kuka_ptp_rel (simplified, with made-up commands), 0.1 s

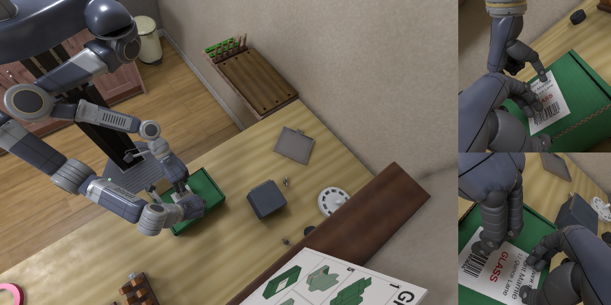R joints -22 56 -5 39 36 -77 -62, 570 116 94, 0 -1 -100, 10 99 -1, 26, tips 15 26 124, 23 68 125, 7 67 125, -10 41 66, -21 39 59. L joints -71 87 127 116 -5 -44 -96, 466 120 109, 23 0 -97, -97 2 -23, 30, tips 15 -25 125, 24 -70 125, 7 -70 125, -10 -40 66, -21 -39 59. Torso joints 657. Base. Camera 748 69 953, -29 32 -90, 62 78 7

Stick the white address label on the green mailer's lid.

R: PTP_REL {A1 0.00, A2 0.09, A3 0.00, A4 -0.06, A5 0.00, A6 -0.04, A7 0.03}
R: GRIP(29.0)
L: PTP_REL {A1 1.38, A2 -0.71, A3 -0.89, A4 2.81, A5 0.68, A6 -4.49, A7 -0.62}
L: GRIP(74.9)
L: SET_thumb({thumb_x 0.0, thumb_y 8.4, thumb_z 0.1})
L: SET_index({index_x 0.0, index_y -8.5, index_z 0.1})
L: SET_middle({middle_x 0.0, middle_y -8.5, middle_z 0.1})
